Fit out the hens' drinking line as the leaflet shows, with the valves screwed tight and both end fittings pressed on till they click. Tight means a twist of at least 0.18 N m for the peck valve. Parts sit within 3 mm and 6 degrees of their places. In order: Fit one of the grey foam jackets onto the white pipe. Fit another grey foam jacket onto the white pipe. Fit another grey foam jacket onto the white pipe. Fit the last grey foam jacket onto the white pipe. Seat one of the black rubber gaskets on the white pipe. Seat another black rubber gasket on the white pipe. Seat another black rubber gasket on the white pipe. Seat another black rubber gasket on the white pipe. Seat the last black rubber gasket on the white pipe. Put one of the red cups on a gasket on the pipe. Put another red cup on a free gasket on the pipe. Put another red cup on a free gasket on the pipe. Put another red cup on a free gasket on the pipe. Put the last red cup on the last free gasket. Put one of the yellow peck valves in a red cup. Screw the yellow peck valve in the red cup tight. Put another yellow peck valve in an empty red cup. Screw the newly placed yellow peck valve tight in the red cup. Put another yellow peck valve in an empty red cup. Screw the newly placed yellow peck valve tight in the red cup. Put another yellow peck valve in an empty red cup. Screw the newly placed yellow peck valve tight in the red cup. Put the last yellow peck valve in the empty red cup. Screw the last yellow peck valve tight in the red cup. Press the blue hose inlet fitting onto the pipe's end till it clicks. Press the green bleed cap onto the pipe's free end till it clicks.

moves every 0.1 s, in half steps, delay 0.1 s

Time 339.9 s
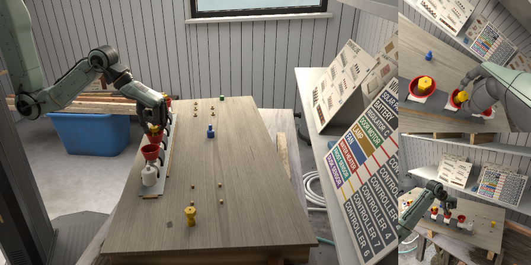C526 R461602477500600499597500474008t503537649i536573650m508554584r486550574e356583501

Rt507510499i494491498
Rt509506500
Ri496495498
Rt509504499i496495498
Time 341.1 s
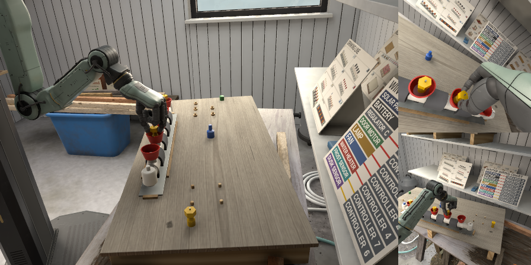C526 R461602477500600499597500474011t517535649i522575650m508554584r486550574e356583501

Rt502497500i499504500
Rt499498500i501503500
Rt491500500i507501500
Rt485504500i514496500
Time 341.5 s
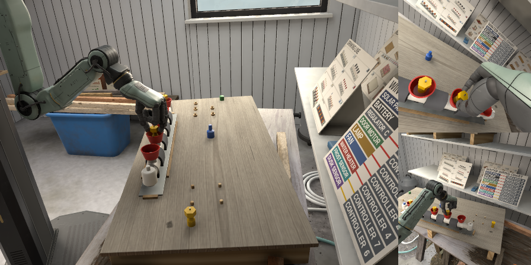C526 R461602477500600499597500474015t520532649i521579650m508554584r486550574e356583501

Rt484508500i515492500
Rt490509499i509491499
Rt499509500i501492499
Rt506509499i496491498
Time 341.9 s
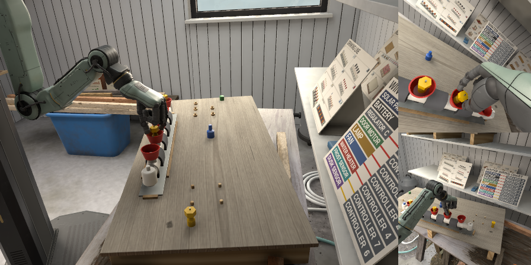C526 R461602477500600499597500474005t502539649i538571650m508554584r486550574e356583501

Rt508509500i494491498
Rt508505500i496495499
Rt508504500i496495498
Rt509504499i495496497
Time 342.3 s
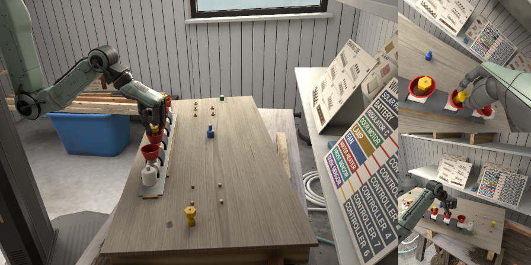C526 R461602477500600500597500474000t504543649i535567650m508554584r486550574e356583501

Rt510504498i494496497
Rt511505498i493496497
Rt512506498i493495498
Rt513507498i494494498
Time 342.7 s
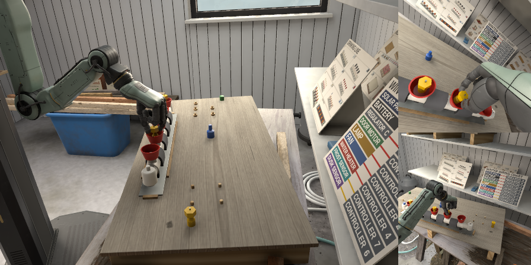C526 R461602477500600500597500474006t509538648i529572650m508554584r486550574e356583501

Rt512508498i496493498
Ri498492498
Rt505500500i498501500
Rt503497500i498504500
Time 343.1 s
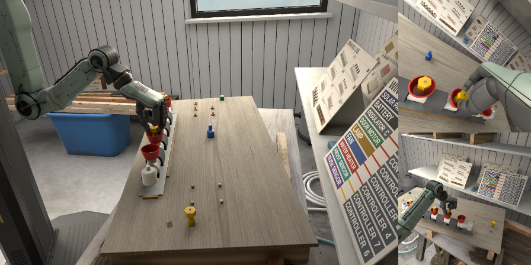C526 R461602477500600499597500474011t517534649i522575650m508554584r486550574e356583501

Ri499504499
Rt495498499i505502499
Rt487502500i512498500
Rt483507499i515494500
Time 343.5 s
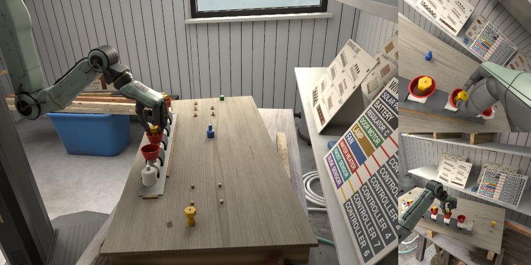C526 R461602477500600499597500474016t519532649i522578649m508554584r486550574e356583501

Rt486509500i512492500
Rt495509500i504492500
Rt504509500i498491499
Rt508510499i494490498
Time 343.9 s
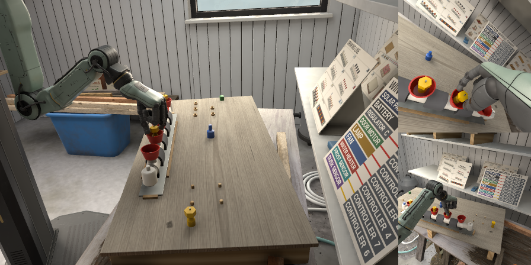C526 R461602477500600499597500474003t501540649i538570650m508554584r486550574e356583501

Rt509506500i496494498
Ri496495498
Rt509504500i495496498
Rt510504499i494496498
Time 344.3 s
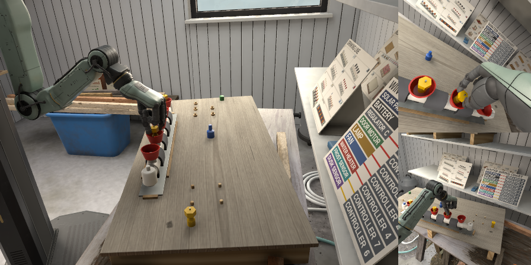C526 R461602477500600500597500474000t504543649i535568650m508554584r486550574e356583501

Rt511504498i493496497
Rt512505498i493495497
R500500500t513506498i494494497
Rt512508498i495493498
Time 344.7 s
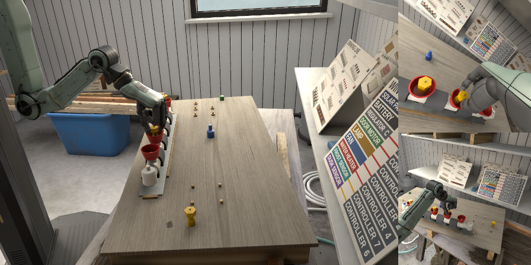C526 R461602477500600500597500474007t510537649i527573650m508554584r486550574e356583501

Rt510510498
Rt506501499i498501500
Rt504498499i499503499
Rt503497499i499504499
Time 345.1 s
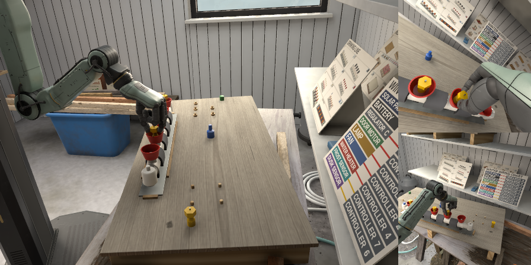C526 R461602477500600499597500474011t518534649i521575650m508554584r486550574e356583501

Rt498498500i502503500
Rt490500500i509500500
Rt484505500i514495500
Rt484509500i514492500
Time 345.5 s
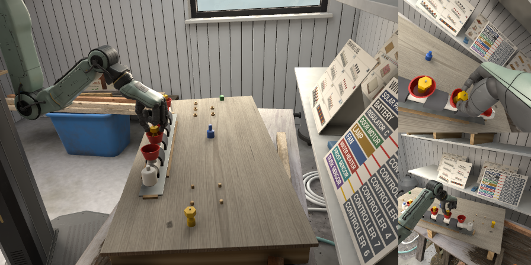C526 R461602477500600499597500474016t516532649i525579650m508554584r486550574e356583501

Rt491509500i507492500
Rt500509500i500492499
Rt507510499i495491498
Rt508509499i494491498
